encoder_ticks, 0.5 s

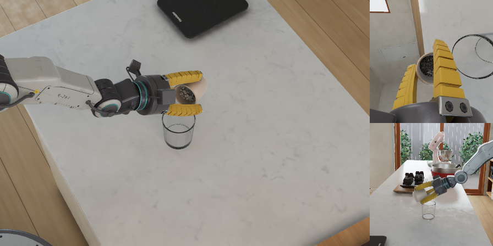R joints 4 37 103 -21 76, 701 -49 1056, 88 -7 -47, -47 -21 -85, 64. Torso joints 502. Camera 267 -681 2196, 28 43 -86, 86 -51 2
2098,2465,3217,1806,2908,64,502

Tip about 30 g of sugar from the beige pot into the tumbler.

2104,2494,3280,1616,2969,54,502
